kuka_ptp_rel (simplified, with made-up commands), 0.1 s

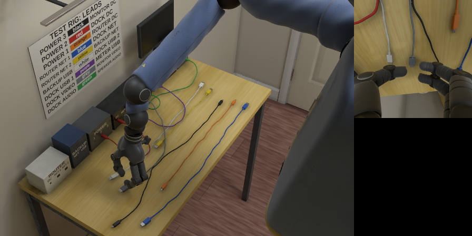R joints 80 23 -118 95 -45 -10 -7, 712 14 53, 6 25 -97, -97 25 1, 25, tips 0 -25 158, 15 23 160, -15 23 160. Torso joints 921. Base. Camera -12 810 1370, 39 -61 -69, -84 -54 0

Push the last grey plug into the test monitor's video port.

; hold
